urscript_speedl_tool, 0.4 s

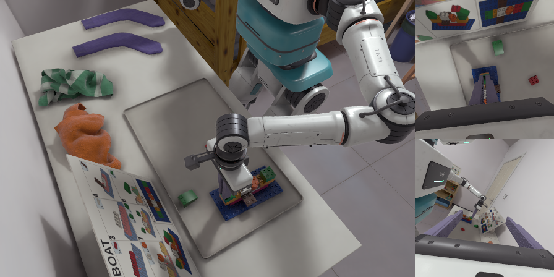R -134 419 910, 28 7 -96, -88 -38 -29, 128. L 47 730 343, 0 100 0, -46 0 89, 7. Base. Camera 814, 0 82 57, 100 0 0

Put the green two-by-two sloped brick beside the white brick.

speedl(in_tool([0.000, 0.000, 0.000, 0.00, 0.00, 0.00]), a=5) # right
rq_move(0) # right
speedl(in_tool([0.027, 0.015, -0.042, 0.02, 0.11, -0.06]), a=5) # left
rq_move(163) # left
set_base([0.000, 0.000, 0.000])
